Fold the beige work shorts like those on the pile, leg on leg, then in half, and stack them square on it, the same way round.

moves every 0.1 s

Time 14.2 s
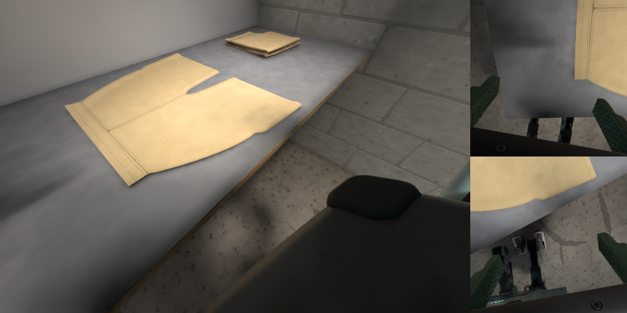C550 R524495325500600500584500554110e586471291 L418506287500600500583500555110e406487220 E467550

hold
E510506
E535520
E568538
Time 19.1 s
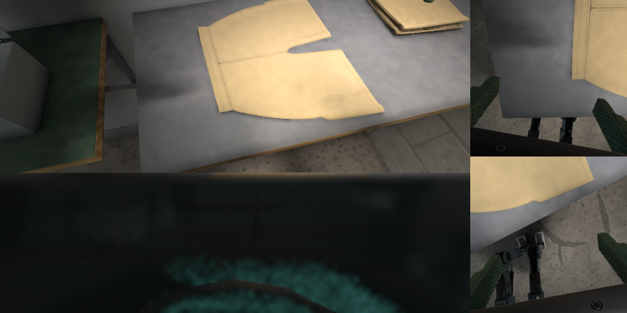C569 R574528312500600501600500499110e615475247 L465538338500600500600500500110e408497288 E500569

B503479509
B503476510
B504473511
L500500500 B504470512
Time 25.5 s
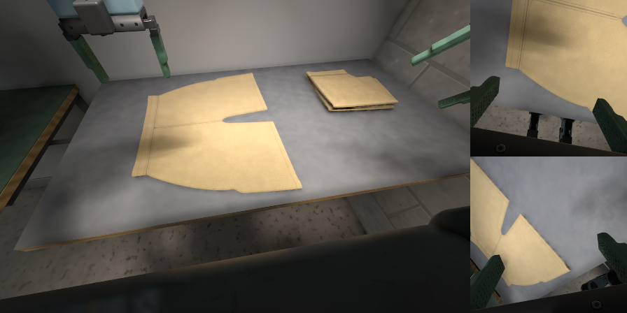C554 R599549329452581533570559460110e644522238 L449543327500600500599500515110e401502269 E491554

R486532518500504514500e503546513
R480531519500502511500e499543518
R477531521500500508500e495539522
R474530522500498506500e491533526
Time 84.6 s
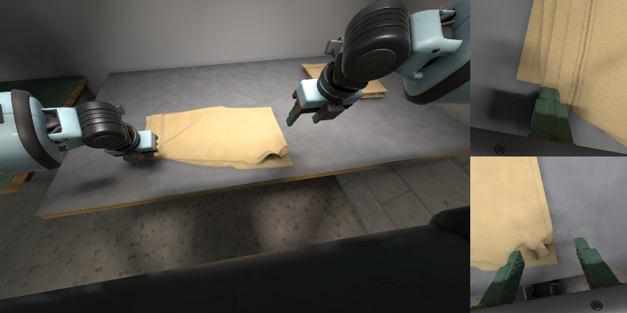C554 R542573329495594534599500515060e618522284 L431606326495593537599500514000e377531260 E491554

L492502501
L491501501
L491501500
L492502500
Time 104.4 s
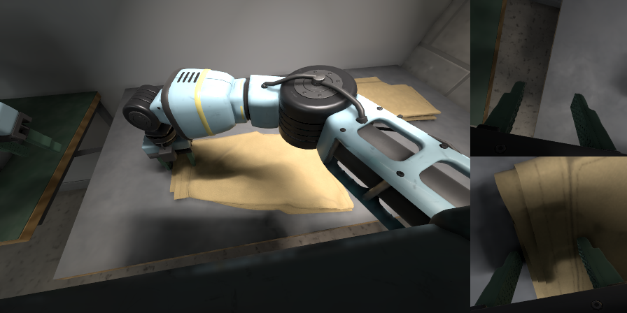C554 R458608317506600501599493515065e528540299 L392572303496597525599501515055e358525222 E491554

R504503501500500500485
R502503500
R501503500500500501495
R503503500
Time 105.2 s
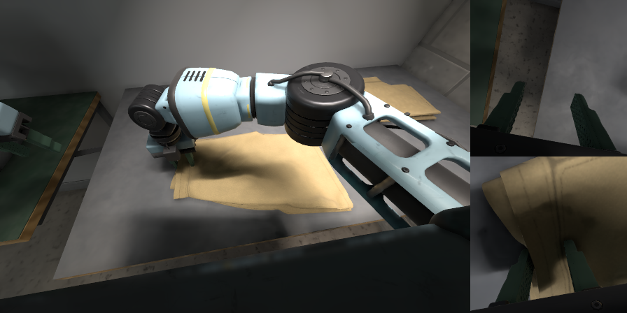C554 R460608317507600502599493515036e531539300 L392572303495597525599501515055e358525222 E491554

R502504500500500500495
R503503500
R502504500500500501494
R503504501
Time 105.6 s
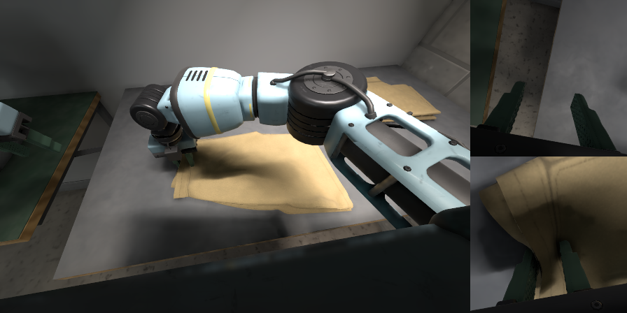C554 R461608317506600502599493515026e532539300 L392572303495597525599501515055e358525222 E491554

R503504501499500500494
R503503501
R502504500500500500494
R503504500
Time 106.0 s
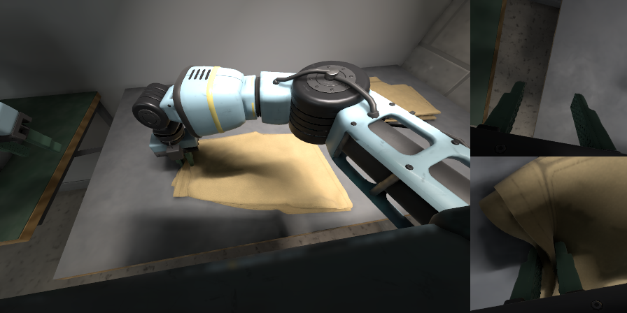C554 R462608318507600501599493515017e533539301 L392572303495597525599501515055e358525222 E491554

R503504500500500500494
R503504501
R503504501500500500493
R503503501
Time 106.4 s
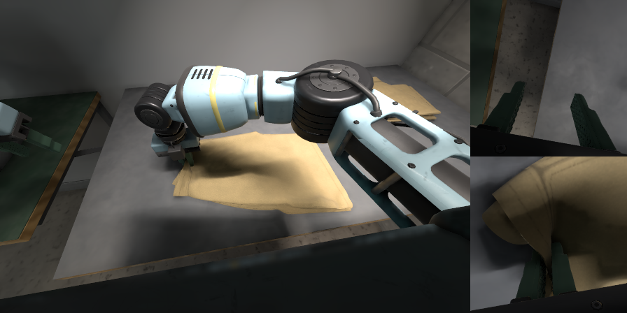C554 R463607318506600501599493515009e534539301 L392572303495597525599501515055e358525222 E491554

R504504501
R504504501
hold
R502503500
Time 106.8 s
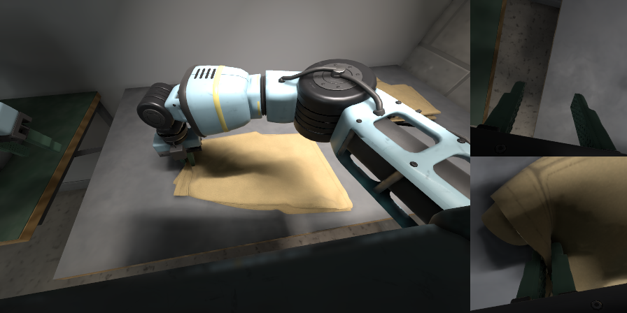C554 R464607318506600501599494515008e535539301 L392572303495597525599501515055e358525222 E491554

hold
R502504500
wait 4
R502495501499500501500
R504490501
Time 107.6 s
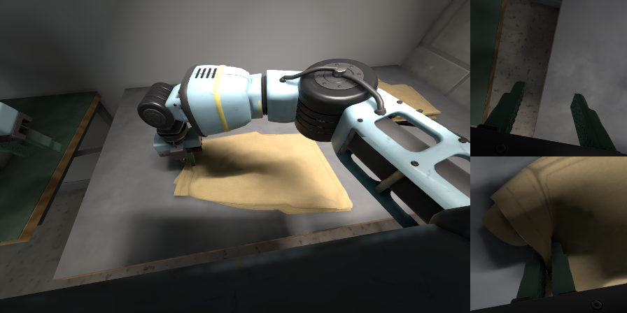C554 R465607318506600501599494515008e536539302 L392572303496597525599501515055e358525222 E491554

R506485501500500502500
R507481501500500502500
R509477502500500502500
R511477502499500502500
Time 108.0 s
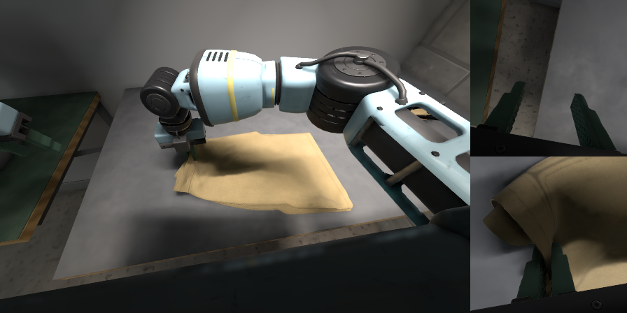C554 R468599318503600501599497515008e542535303 L392571303496597525599501515055e358525222 E491554

R513477502499500503500
R514477502499500503500e521484503
R516476503500500503500e521486503
R517476503500500503500e524487502
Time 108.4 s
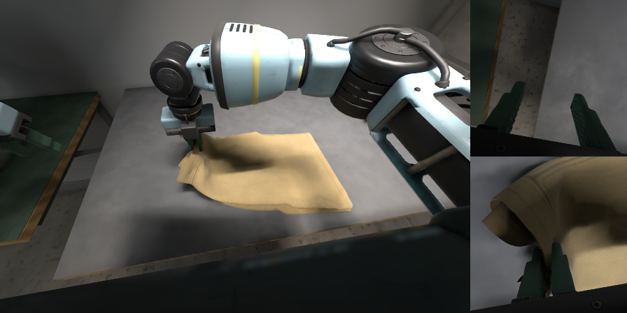C554 R474589319498600500599502515008e550529305 L392572303496597526599501515055e358525221 E491554

R519477503499500503500
R519477503499500503500
R521480503499500503500
R521480504500500503500
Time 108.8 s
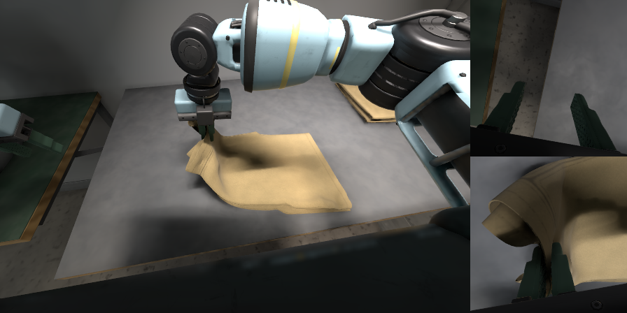C554 R482580321493600499599507515008e561526305 L392572303496597525599501515055e358525222 E491554

R521481504500500503500
R521482503499500502500
R520484503499500502500
R520486503500500502500
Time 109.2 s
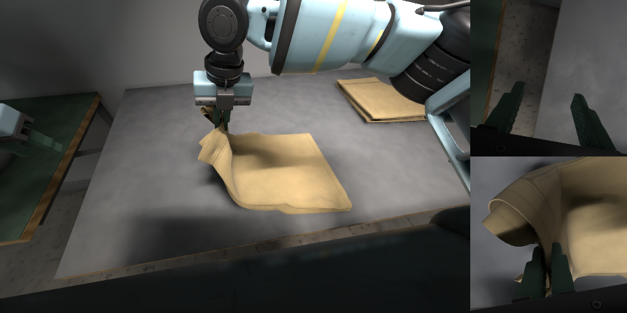C554 R491572322490599498598511514008e572523305 L392572303496597525599501515055e358525222 E491554

R519487503500500502500
R518489503499500502500
R515491502499500502500e517497496
R513493502500500502500e515496496
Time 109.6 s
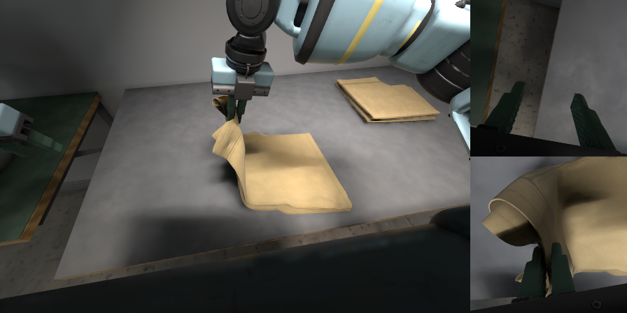C554 R499567323486599498598514514008e580522303 L392572303495597525599501515055e358525221 E491554

R508495501
hold
hold
hold
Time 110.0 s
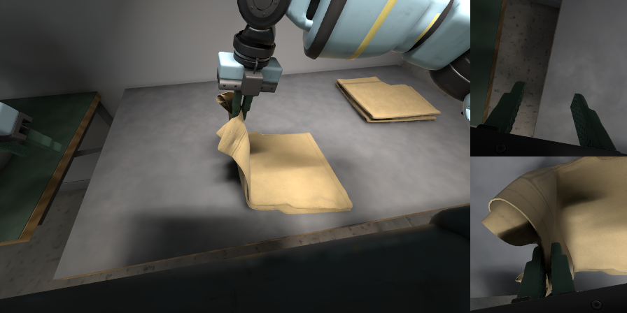C554 R501566323485599498598515514008e582521302 L392572303495597525599501515055e358525221 E491554

hold
hold
hold
hold
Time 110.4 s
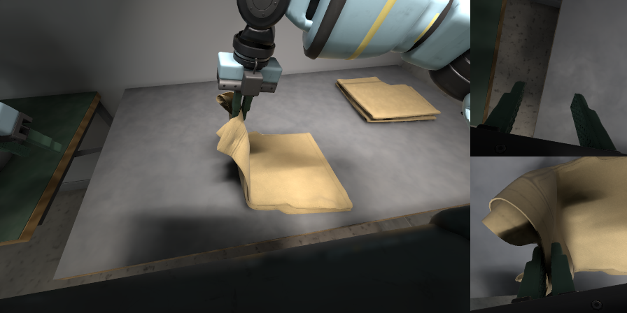C554 R501566323486599498598515514008e582521302 L392572303495597525599501515055e358525221 E491554

hold
R500500500
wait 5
R504498501500500503500
R507496501499500506500
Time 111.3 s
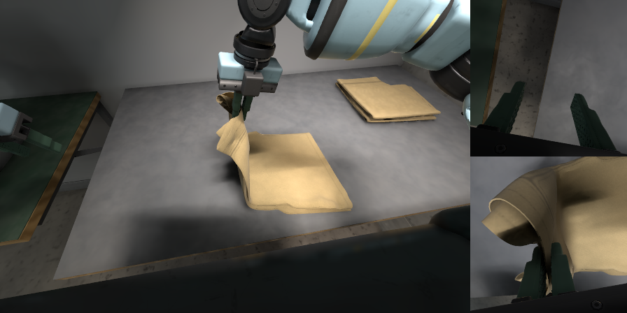C554 R501566323484599498598516515008e584521302 L392572303496597525599501515055e358525221 E491554

R510495501499500508500
R510495502499500509500
R511496502499500509500
R512496502498500510500
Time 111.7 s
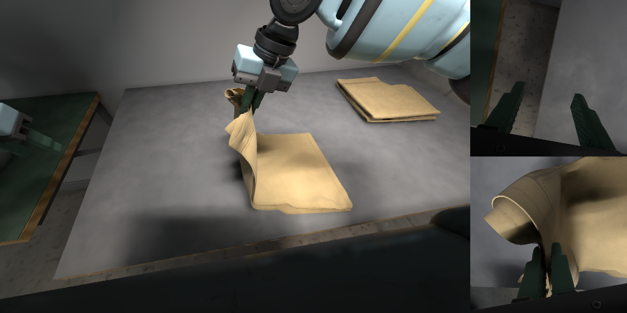C554 R506564324472596496595529514008e593525300 L392572303496597525599501515055e358525221 E491554

R513496502498500511500
R514497502498500512500
R514498502498500513500
R515500502498500514500
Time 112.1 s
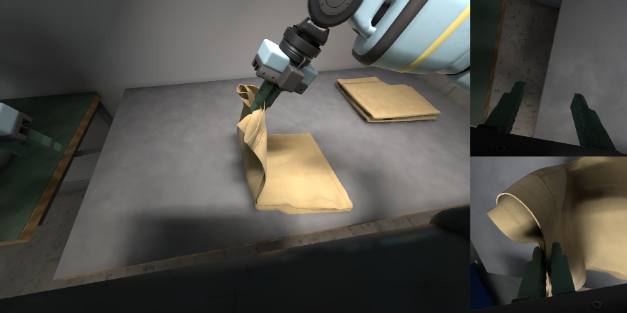C554 R511563325455589493588545513008e604531295 L392572303496597525599501515055e358525221 E491554

R515502502498500515500
R516504503498500516500e529517481
R516506503497500517500
R517508502497500517500
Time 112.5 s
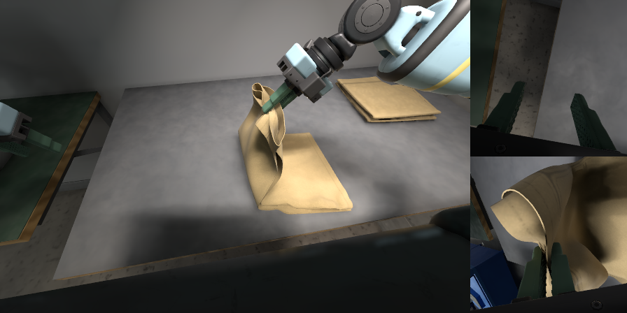C554 R518564326436576490575565511008e616538288 L392572303496597525599501515055e358525221 E491554

R517509502497500517500
R517510503498500517500
R517510503498500515500
R516510503498500513500
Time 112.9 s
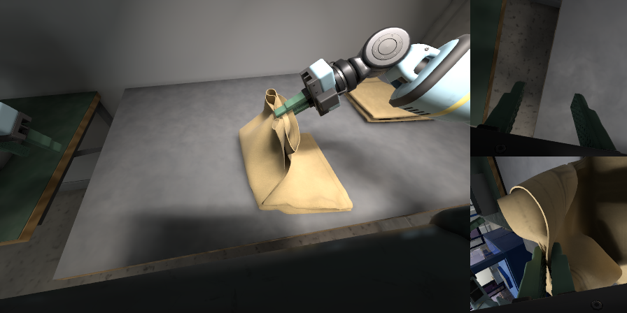C554 R526568327419558488557582509007e624547279 L392571303496597525599501515055e358525221 E491554

R516510503498500513500
R516512502498500513500
R515513503498501512500
R514513502498500511500
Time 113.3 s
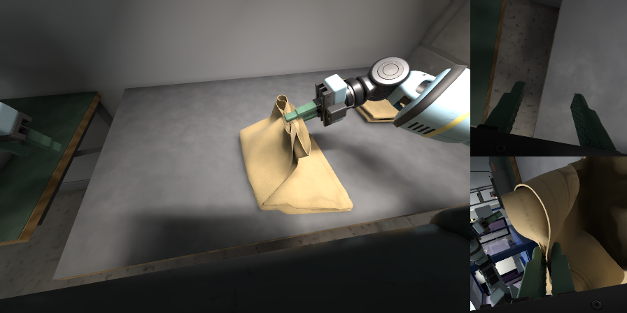C554 R532573328410541487541591506007e628553273 L392571303496597525599501515055e358525221 E491554

R514513502499500509500
R514513502499500507500
R513513502499500504500
R512513502e502501497
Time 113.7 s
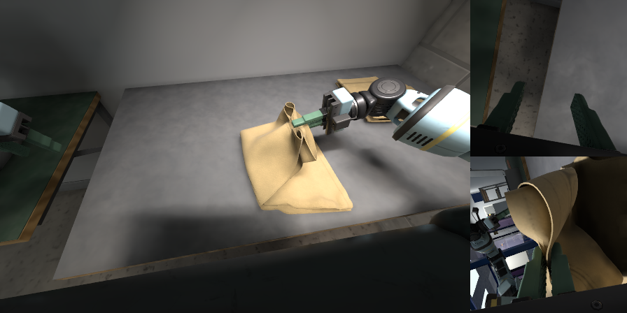C554 R538579329406531486531595504007e629557270 L392571303496597525599501515055e358525221 E491554

R512512502
R512512502
R511512501500500498500
R510512501500500497500
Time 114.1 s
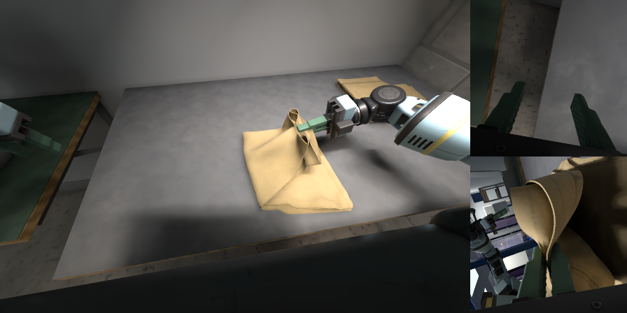C554 R543585329406532486532595504007e630557269 L392571303495597525599501515055e358525221 E491554

R510511502501500497500
R510511502501500496500
R509511501501500496500
R508510501501500495500
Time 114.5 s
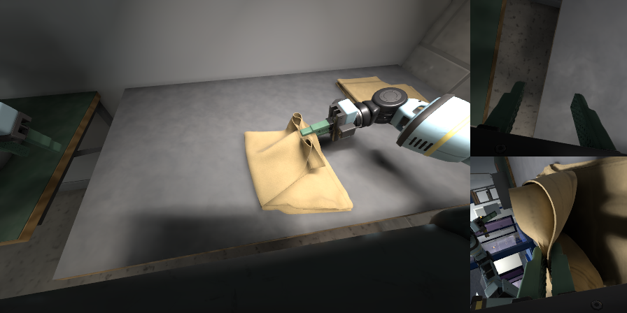C554 R548589330408537486537593506007e630557268 L392571303495597525599501515055e358525221 E491554

R507509501500500495500
R506508501500500495500
R506508501501500495500
R505507501501500495500
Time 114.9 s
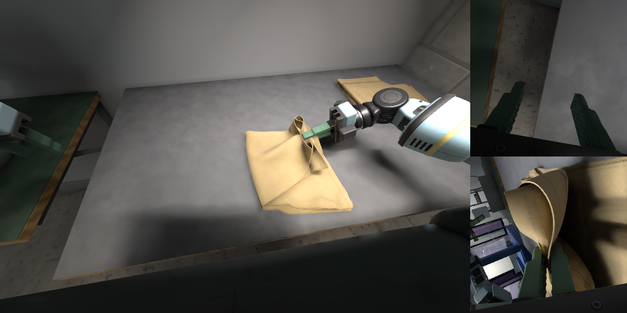C554 R550593331411544487544590506007e631557268 L392571303495597525599501515055e358525221 E491554

hold
R501501500
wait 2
R500500500
R501501500500500499500
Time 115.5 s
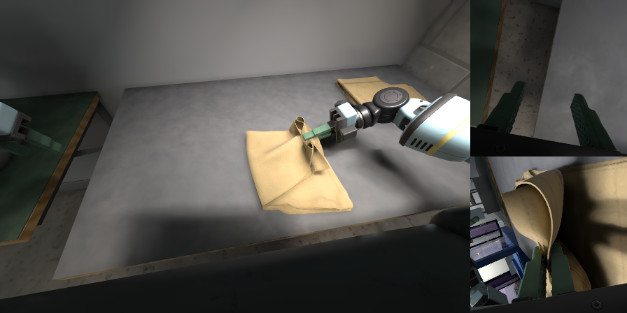C554 R551594331413547487546588507007e631556268 L392571303495597525599501515055e358525221 E491554

R503503500501500498500
R505504501501500498500
R507504501500500497500
R509505501500500497500
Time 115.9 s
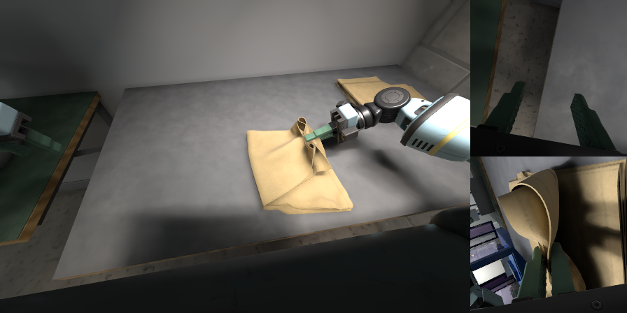C554 R554596331414550487550587507007e631556268 L392571303495597525599501515055e358525221 E491554

R509506501501500496500
R509506501501500496500
R509505501501500497500
R508505501501500497500
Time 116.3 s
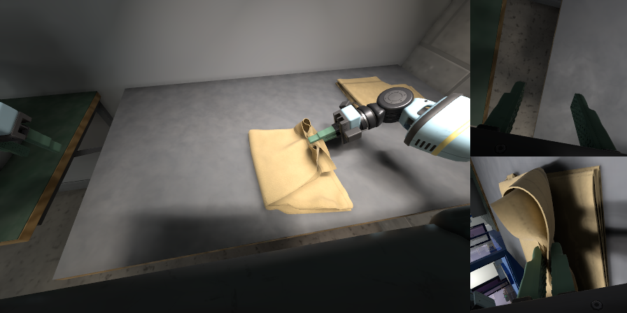C554 R557599331417554488554584509007e631556267 L392571303495597525599501515055e358525221 E491554

R507505501500500497500
R505503501
hold
hold
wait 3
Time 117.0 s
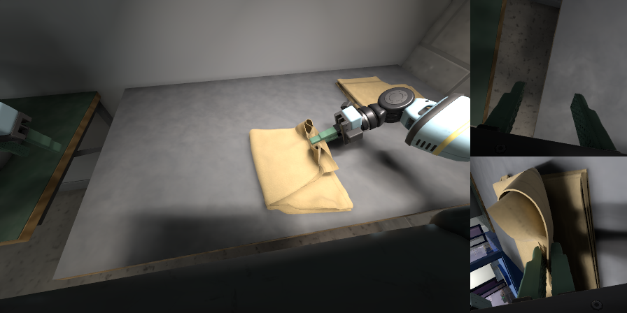C554 R559600332418556487555583508007e632556267 L392571303495597525599501515055e358525221 E491554

hold
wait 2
R499498500500500500508
R498497500500500500523
R498496500
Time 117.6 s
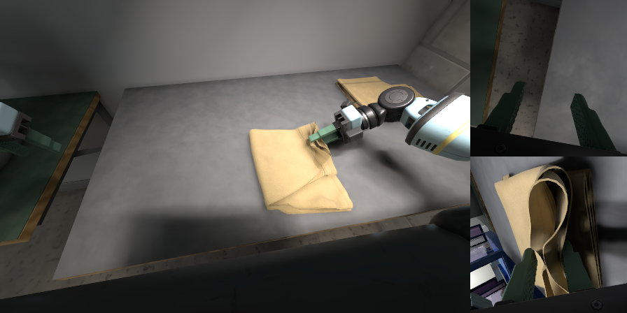C554 R558599332418556487555583508030e631555267 L392571303495597525599501515055e358525221 E491554

R498496500
hold
R500499500
R505500501
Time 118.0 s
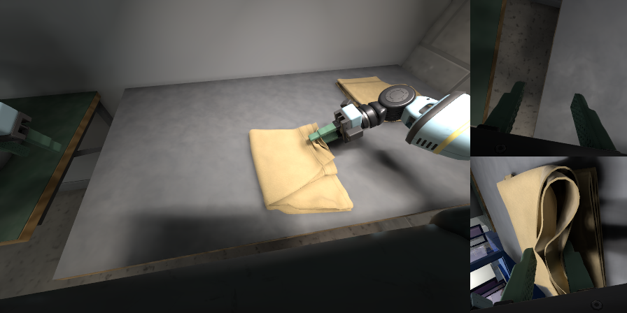C554 R558598332418556487555583508030e632555267 L392571303495597525599501515055e358525221 E491554

R510500501e502495498
R514500502
R516500502
R518502502500500500500
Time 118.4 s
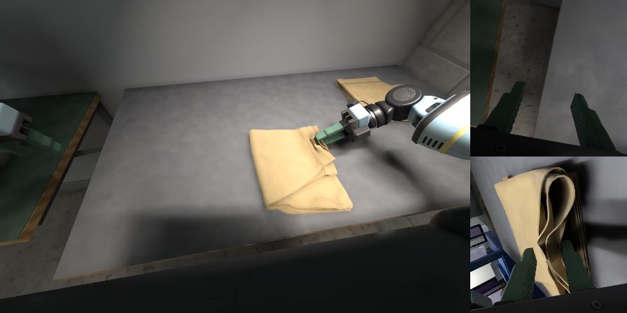C554 R564598333418556488555583508030e632554267 L392572303495597525599501515055e358525222 E491554

R519501503500500500503
R520501503
R520501503
R519501503
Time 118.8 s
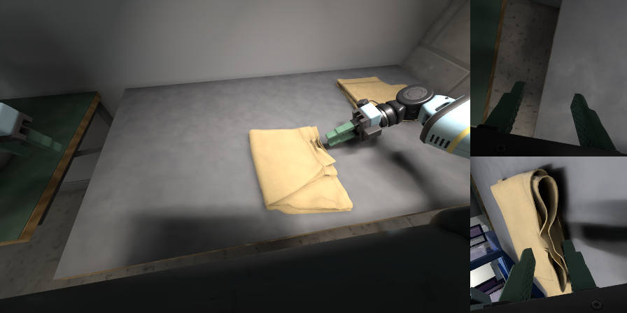C554 R573599334418556487555583508033e633554266 L392572303495597525599501515055e358525222 E491554

R517501502
R514501502
R512499502501500499503
R509494499501500496500
